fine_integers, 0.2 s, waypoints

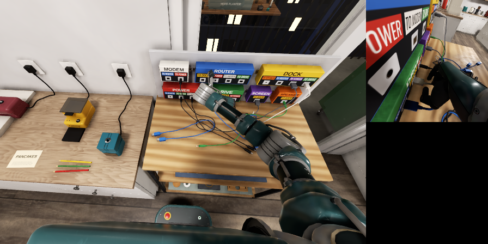R 626 -180 54, 43 -7 -90, -12 -99 2, 10, tips 18 29 106, 18 65 107, 7 43 74, -10 40 66, -22 39 59. Base. Head 3 57. Camera 124 1 665, 54 3 -84, 5 -100 0
62609,-17964,5389,30162,-1732,6897,990,1762,2921,10639,1750,6503,10743,663,4320,7391,-1007,4040,6577,-2180,3947,5889,0,0,0,501,10006

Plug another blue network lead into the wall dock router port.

62260,-17960,5978,30164,-1733,6905,1035,1755,2919,10634,1704,6501,10730,658,4326,7437,-1011,4044,6590,-2074,3951,5955,1,0,2,482,10004
